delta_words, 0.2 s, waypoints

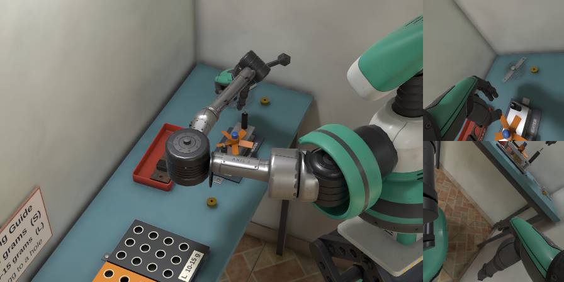R 466 1430 1321, 0 100 1, -99 0 17, 96, tips 15 -12 123, 21 106 124, 4 106 125, -12 107 122, -28 104 102. L 66 1176 1357, -1 100 -1, 47 0 -88, 26, tips 15 -26 125, 23 -67 125, 6 -67 126, -10 -40 65, -21 -39 59. Base. Camera 2123, 0 70 71, 100 0 0

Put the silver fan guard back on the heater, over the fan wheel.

R right 0t500500500m500500500r500500500l500500500 L right 2 down 12 away 53 cw 7 close 1t500500500i500500500m500500500r500500501l500500500 B500500500
